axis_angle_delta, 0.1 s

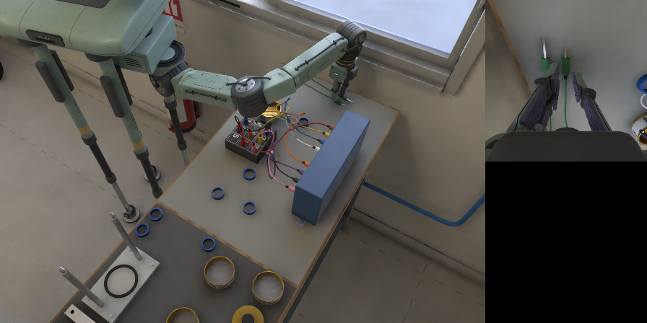R 788 149 943, 0 0 -100, -42 -91 1, 21. Base. Camera 808 -895 1963, -20 54 -82, 95 31 -3

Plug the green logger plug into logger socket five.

position: 0.0 0.0 -2.1; rotation: -0.22 -0.97 0.13 0.2
base: 0.0 0.0 0.0
